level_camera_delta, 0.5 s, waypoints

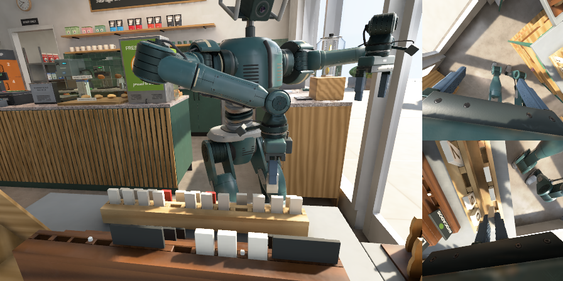R 153 292 555, 1 100 0, 15 0 99, 11. L 518 107 750, 0 100 0, -91 0 -42, 110. Base. Camera 414, -1 30 95, 100 5 0

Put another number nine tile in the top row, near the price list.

R417425461500500500489 L500501500 B500500500
